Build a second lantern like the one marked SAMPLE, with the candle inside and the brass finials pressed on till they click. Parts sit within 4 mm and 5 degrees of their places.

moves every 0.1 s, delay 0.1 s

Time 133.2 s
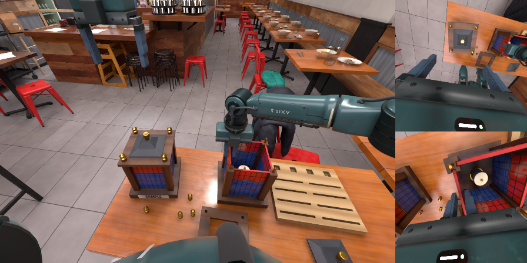C541 R529609346500600500600499491018e585536299 L454534351500600501599500485110e408494293

R492471483500501500500
R487483473500501500536
R482494464500501500500
R479503458500502500500
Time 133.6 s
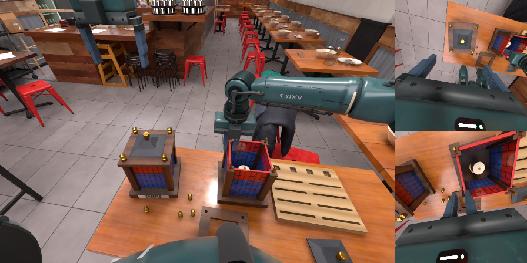C541 R525598336500600500600500490025e588530297 L454534351500600501599500485110e408494293

R479512458e497499501
R480518461499501500500
R484528469499501500500
R487539475
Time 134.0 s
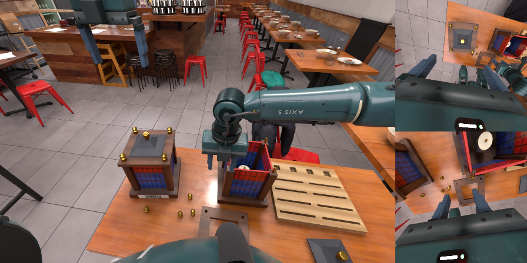C541 R516604319501600500599499488054e586532298 L454534351500600501599500485110e408494294

R489545478500501500500
R490546479
R489546480
R489546480500501501500
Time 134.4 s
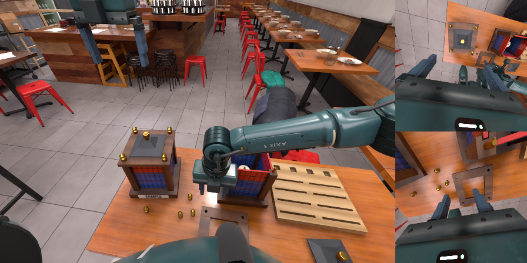C541 R511623309501600500599499487054e580543300 L454534351500600501599500485110e408494293

R490543480
R491540481
R493532485
R495523490501501500500
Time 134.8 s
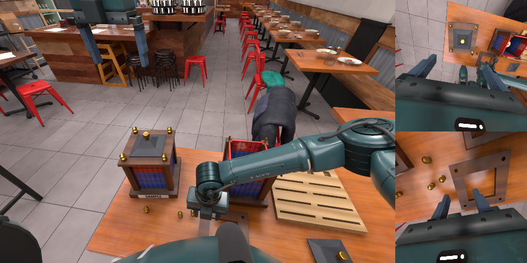C541 R507642300500600499599500486054e575555300 L454534351500600501599500485110e408494293

R497511496
R499503498500500500500
R500500500
hold
R500501500
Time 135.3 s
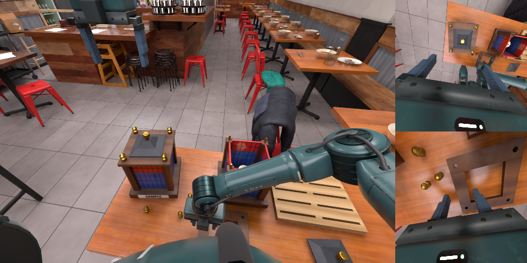C541 R506646298500600500599500485054e573557300 L454534351500600501599500484110e408494293

R500504497499499500500
R501510494499499501500
R501520495
R501527498
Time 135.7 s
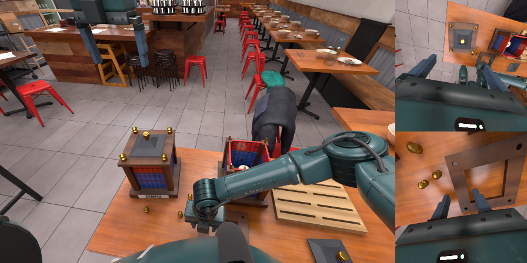C541 R506651296499600499599501486054e573560299 L454534351500600501599500485110e408494294

R500524500
R500517501
R500509500
hold
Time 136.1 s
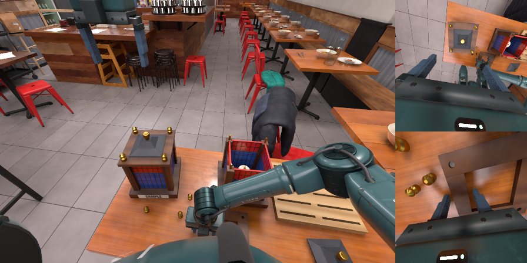C541 R506658296499600499599501486054e572565298 L454534351500600501599500485110e408494293

hold
R499500500500500500460
R500500500500500500460
R500500500500500500460
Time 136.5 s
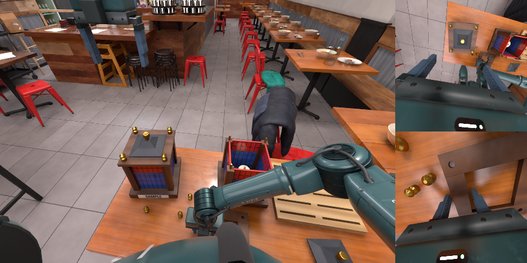C541 R506659296499600499599501486040e571565298 L454534351500600501599500485110e408494293

R500500500500500500460
hold
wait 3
R500484501
R501467502
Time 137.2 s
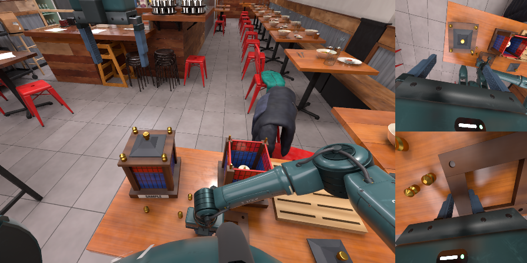C541 R506658296499600499599501486035e572563298 L454534351500600501599500485110e408494293

R503456504
R504451505e510465506
R504448506
R505448506
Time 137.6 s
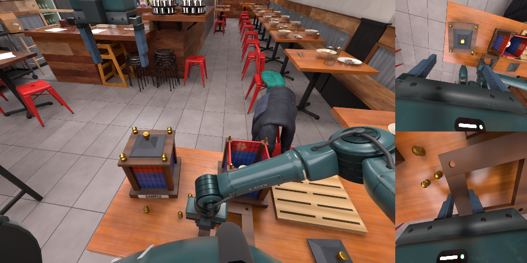C541 R507638298499600500599501486035e577549300 L454534351500600501599500484110e408494293

R505449506
R505449507500499499500
R504449507
R505451507
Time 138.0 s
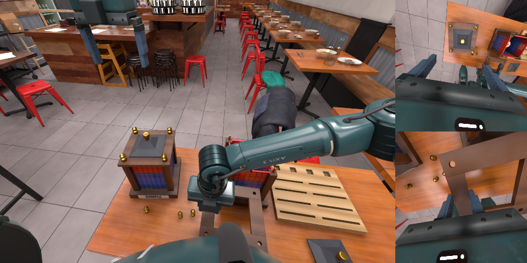C541 R510616301499600500599501487035e582536300 L454534351500600501599500485110e408494293

R507458510
R511467516499499500500
R518477526
R524485534
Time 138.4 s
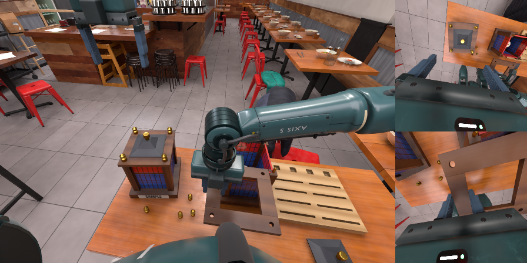C541 R514599307499600499599501488035e588529297 L454534351500600501599500485110e408494294

R528490540500499500500
R529491541
R530491541501499499500
R529492541501499499500e505497497
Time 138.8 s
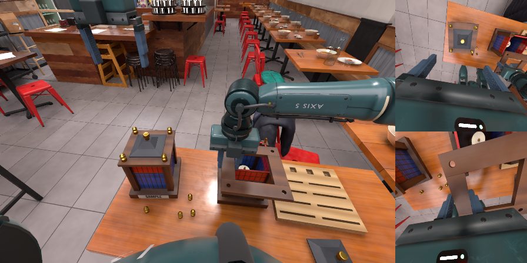C541 R525595325499600499599501489035e594529294 L454534351500600501599500485110e408494293

R527498539e500499500
R524505535500499499500
R519508527
R513507519
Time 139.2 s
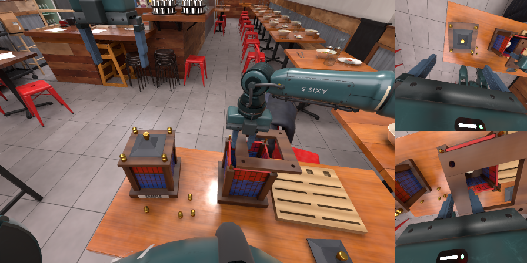C541 R536595341500600499600500491035e594530294 L454534351500600501599500485110e408494293

R507504509
R502502503
hold
hold
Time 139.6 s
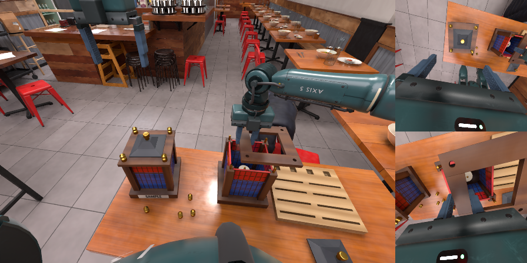C541 R539597345500600499600500491035e594531295 L454534351500600501599500485110e408494293

R490502500
R480505501
R478507502
R481508502
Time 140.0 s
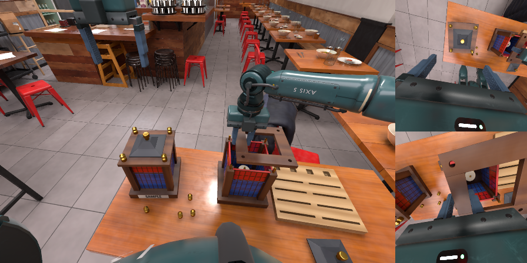C541 R534598345500600499600500491035e589532297 L454534351500600501599500484110e408494293

R488510501501500501500
R494510500
R498510500500500500500
R499510500
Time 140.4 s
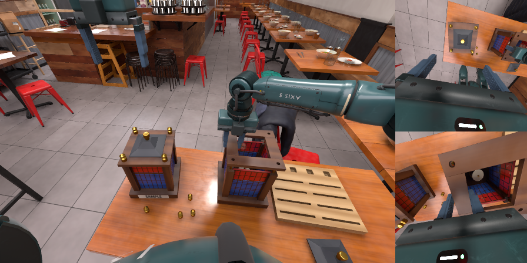C541 R529602346499600500600501491035e586534298 L454534351500600501599500484110e408494293

R500509500
R500507500
R500504500
hold
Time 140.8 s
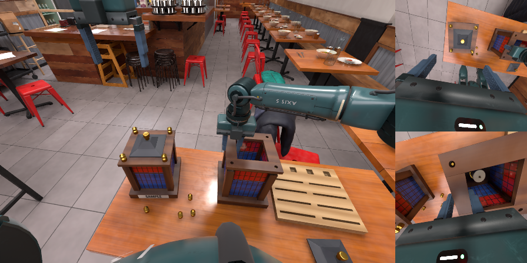C541 R529606346499600500600501491035e586536298 L454534351500600501599500484110e408494293

hold
hold
R500505500
R500510500
R500510500
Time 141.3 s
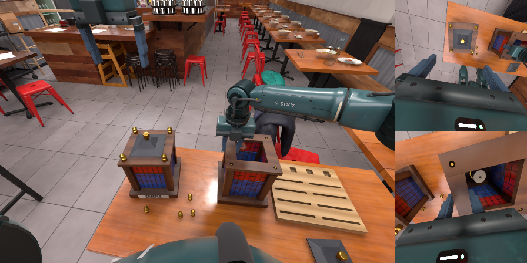C541 R529609346499600500600501491035e586537299 L454534351500600501599500485110e408494293

R500508500500500500515
hold
R501501500
hold
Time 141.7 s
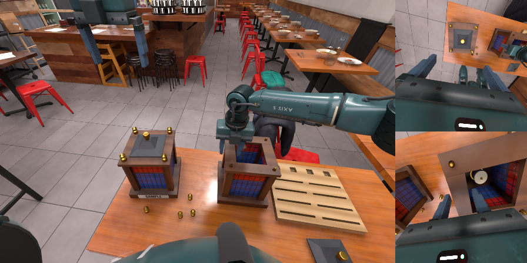C541 R529611346499600500600501491050e585539299 L454534351500600501599500485110e408494294

hold
R500500500
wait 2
R500484500
R498469499
R492465496
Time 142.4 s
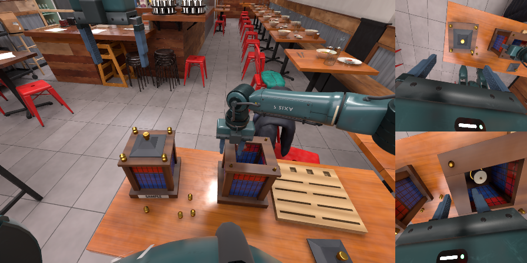C541 R529606346499600500600501491050e586535298 L454534351500600501599500485110e408494293

R484470492501498500500
R477481489502495499500
R471495486504492499486
R469511486506489500500
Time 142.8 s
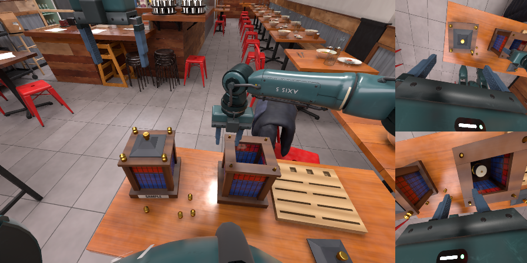C541 R521596342500600502600500496050e582530299 L454534351500600501599500485110e408494294

R469524487507486500500e485505505
R472535488507485501500
R475540490508485501500
R477544491508485501500
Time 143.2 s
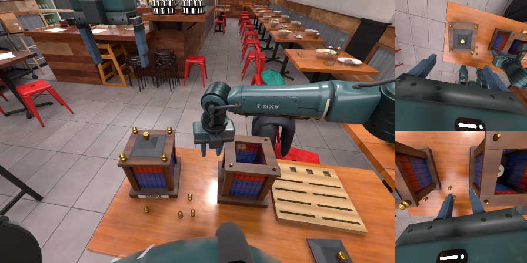C541 R509607336498599512599500517036e577535301 L454534351500600501599500484110e408494294

R479547492507485502500
R480548493507485503500
R481548493508486503500
R483546494507486503500
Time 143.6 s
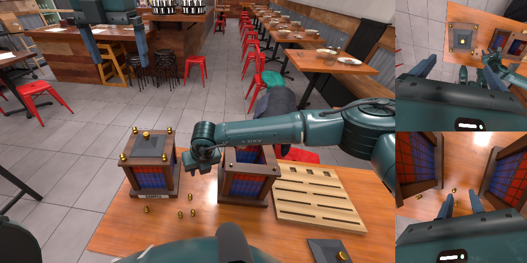C541 R499627332490597522592500539036e571547302 L454534351500600501599500485110e408494293

R485543495506487503500
R488534496505489502500
R491524497504492502500
R496512499
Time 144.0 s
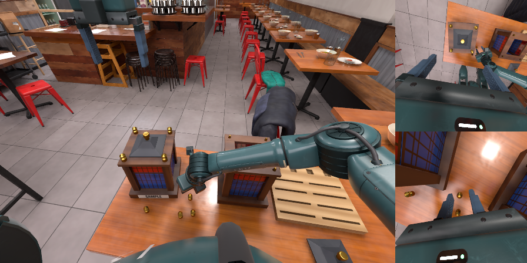C541 R493644329482594527584500555036e567556301 L454534351500600501599500485110e408494293

R499504499
hold
hold
R500504497499500500500
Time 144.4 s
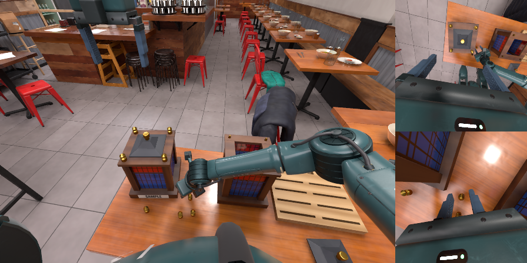C541 R492646329481594528583500556036e567557300 L454534351500600501599500485110e408494293

R500510495498500500500
R500518496
R500523499
R501521500
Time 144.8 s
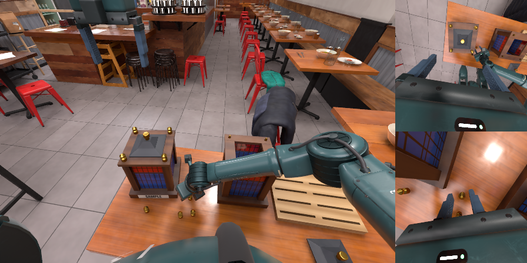C541 R492652328481595526583501556036e565562299 L454534351500600501599500485110e408494294

R501515500
R500507500
R500502500
R500500500
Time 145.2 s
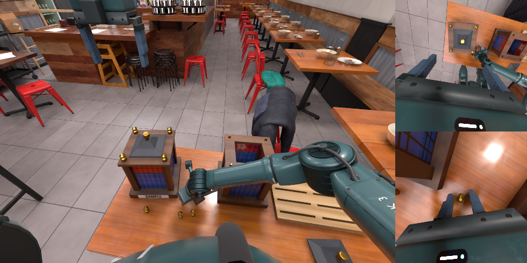C541 R492657328481594526583501556036e565564299 L454534351500600501599500485110e408494293

R500500500500500500464
hold
hold
hold
hold
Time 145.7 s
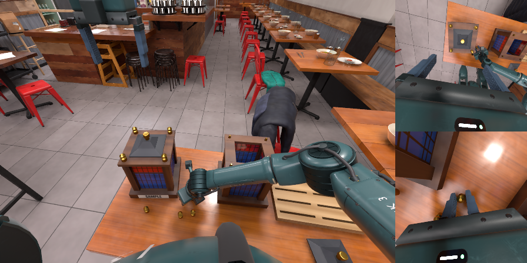C541 R492657328481594526583501556018e565564299 L454534351500600501599500485110e408494293

hold
hold
hold
R501483500
R503466501
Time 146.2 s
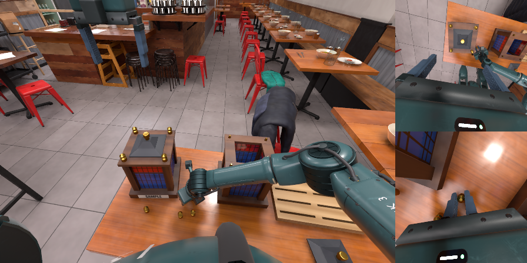C541 R492654327481594527583501556017e566562299 L454534351500600501599500485110e408494293

R507455504500501500500
R511451505500502500500
R513448505
R514448505499501500500
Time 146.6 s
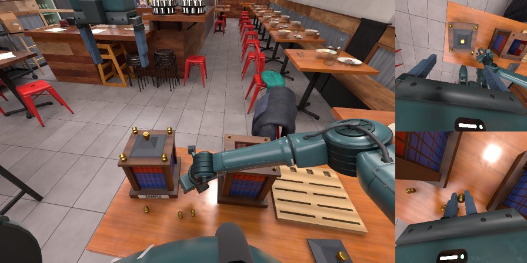C541 R497633330481594527584501555017e574548301 L454534351500600501599500484110e408494293

R518451507499502500500
R523455510500503500500
R528458513500504500500
R532459514500504500500
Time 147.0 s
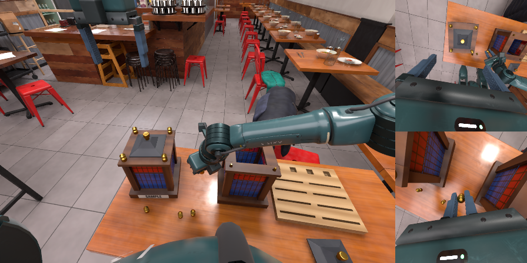C541 R506613334482594528586501551017e584536299 L454534351500600501599500485110e408494293

R533463514500504500500
R534467515500504500500
R539477517500504500500
R545485520500505500500
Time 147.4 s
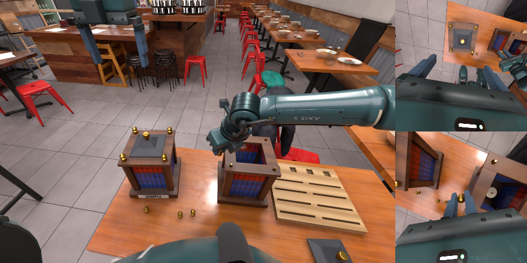C541 R522599341484594529589501546017e596528293 L454534351500600501599500485110e408494294

R549489521500506500500
R549489521500506499500e522495484
R549489521500506499500e519495485
R548490522501506500500e517498486
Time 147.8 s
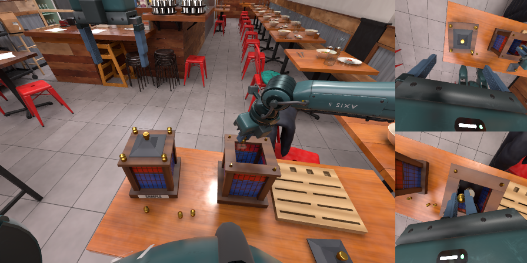C541 R543594351487594531593501538017e606527286 L454534351500600501599500485110e408494293

R545497520501505500500
R541504518500505500500
R533507514500504500500
R523508510500503500500
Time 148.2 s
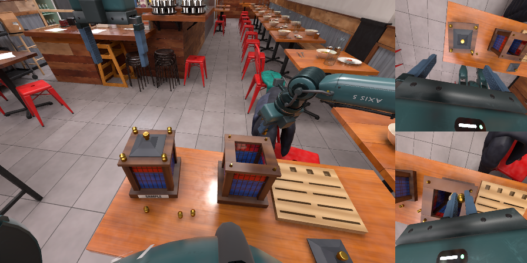C541 R561595359489594532595501531017e611529282 L454534351500600501599500485110e408494293

R512505505
hold
hold
hold
R499509499
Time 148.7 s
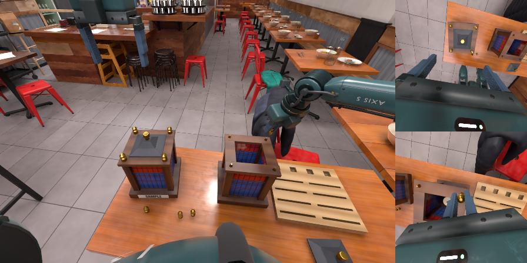C541 R564596360489594532595501530017e612530282 L454534351500600501599500485110e408494293

R499517499
R499518499
R500513500
R500508500
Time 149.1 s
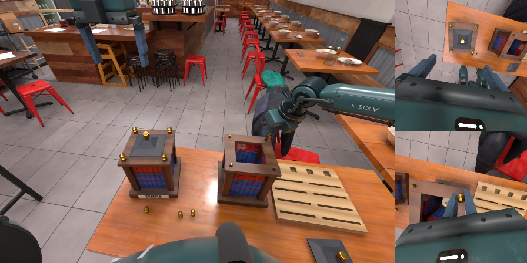C541 R563602360489594532595501530017e612533283 L454534351500600501599500485110e408494293

hold
hold
hold
R500495499
R500487499
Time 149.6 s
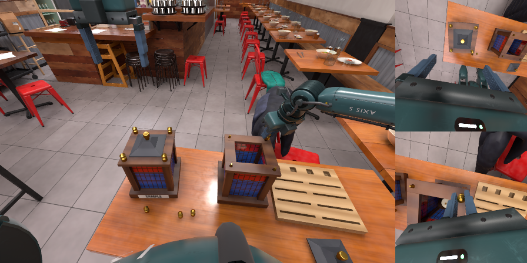C541 R563603360489594532595501530017e612533283 L454534351500600501599500484110e408494294

R500482500
R500484500
R500491500
hold
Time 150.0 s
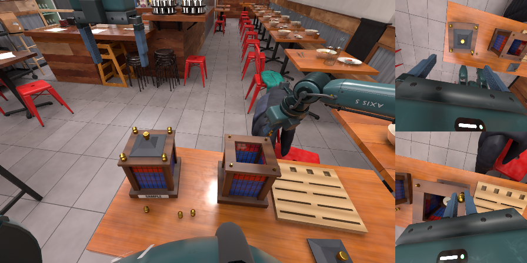C541 R563596360489594532595501530017e612530282 L454534351500600501599500485110e408494294

hold
hold
R500506500
R500512501
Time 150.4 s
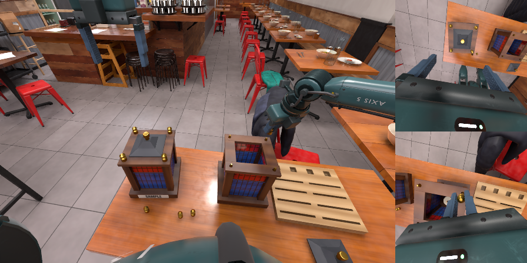C541 R563597360489594532595501530017e612531282 L454534351500600501599500485110e408494294

R500514501
R500513500
R500511500
R500508500e498499502
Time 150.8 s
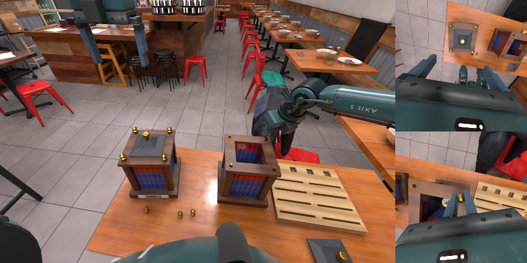C541 R563602360489594532595501530017e612533283 L454534351500600501599500484110e408494293

Re499499501
R500501500
hold
hold
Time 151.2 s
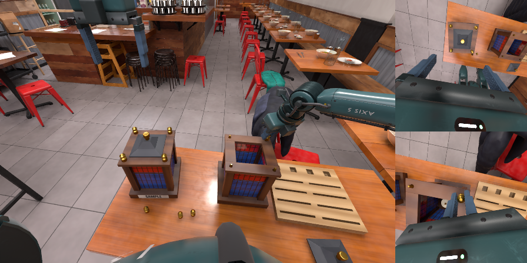C541 R563604360489594532595501530017e612533283 L454534351500600501599500485110e408494293

R500503500
R500507500
R500509500
R501509499500500499500
R501509499
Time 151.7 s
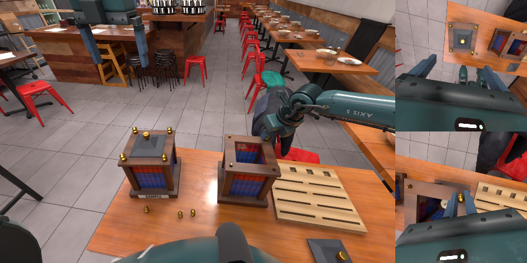C541 R563605360489594533595501530017e612534283 L454534351500600501599500485110e408494294

hold
R501505499
R501500498
R500498499
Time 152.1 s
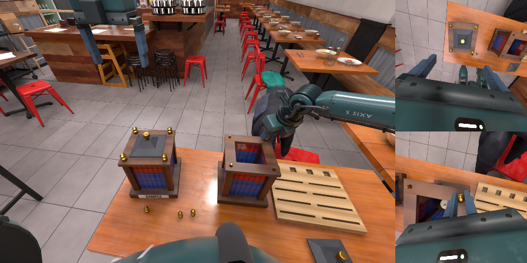C541 R563605360490594533595500530017e612534283 L454534351500600501599500485110e408494294

R500496500
R500496500
R500498500
hold
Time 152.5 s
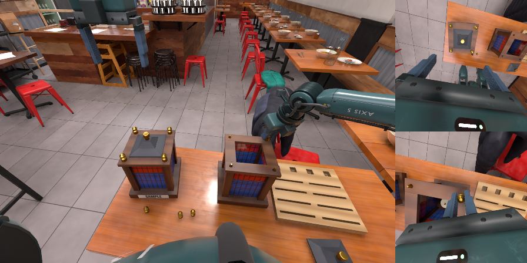C541 R563604360490594532595500530017e612533283 L454534351500600501599500485110e408494294

hold
R500497500
R500496500
R500497500
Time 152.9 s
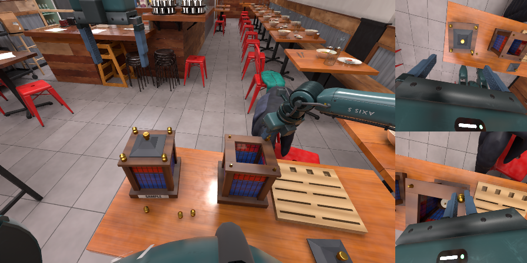C541 R563603360490594532595500530017e612533283 L454534351500600501599500484110e408494293

hold
hold
hold
R500490500
R500482500
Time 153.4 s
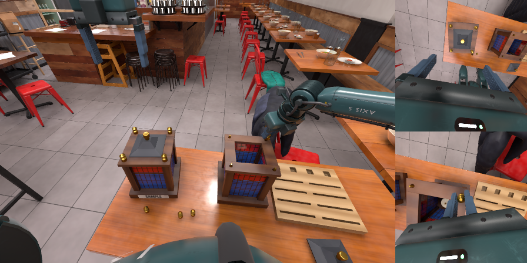C541 R563601360490594532595500530017e612532283 L454534351500600501599500484110e408494293

R500486499
hold
R500500500
hold
R500501500
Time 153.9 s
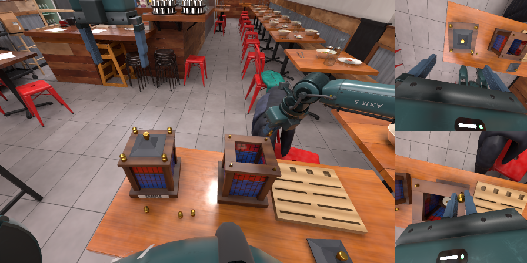C541 R563598360490594532595500530017e612531282 L454534351500600501599500485110e408494293

R500507500
R500514501
R500515501
R500512500
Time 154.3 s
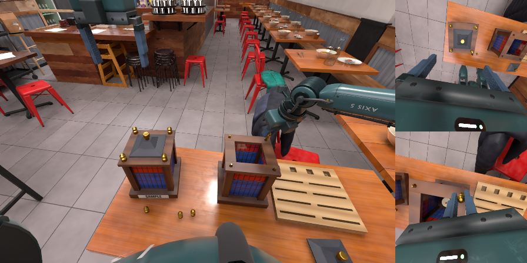C541 R563602360490594532595500530017e612533283 L454534351500600501599500485110e408494293

R500506500
hold
hold
R500504500
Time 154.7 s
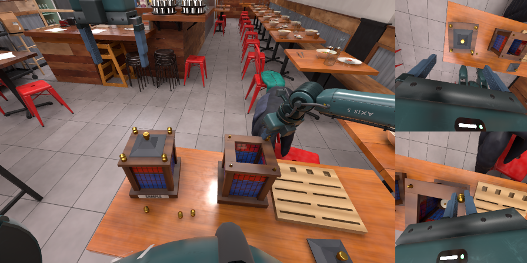C541 R563604360490594532595500530017e612534283 L454534351500600501599500485110e408494293

R500508500
R500509500
R500510499
R500511499
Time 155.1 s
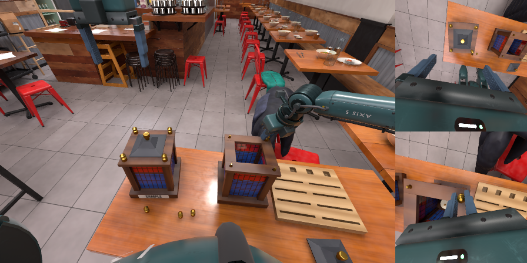C541 R563605361490594533595500530017e612535284 L454534351500600501599500484110e408494294

R501510499
R501505499
R501500499
R500497499e500494499
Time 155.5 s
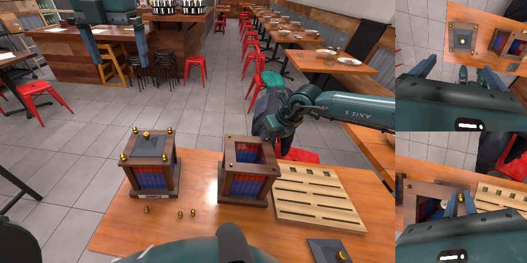C541 R563605360490594533595500530017e611534283 L454534351500600501599500485110e408494294

R500495499
hold
R500497500
hold
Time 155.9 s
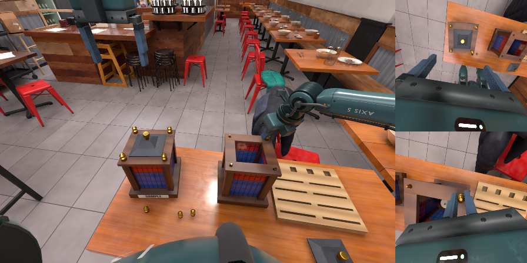C541 R563604360490594532595500530017e611533283 L454534351500600501599500484110e408494293

hold
R500501500
R500503500500500500515
hold
